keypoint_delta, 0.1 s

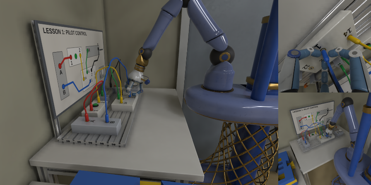R -57 301 849, -36 93 -8, -91 -37 -21, 22, tips 0 -19 133, 16 10 133, -17 10 132. Base. Camera 378, 0 32 95, 100 1 0

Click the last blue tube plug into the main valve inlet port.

R496495497497499499505503501t500500499i500500500m500499500
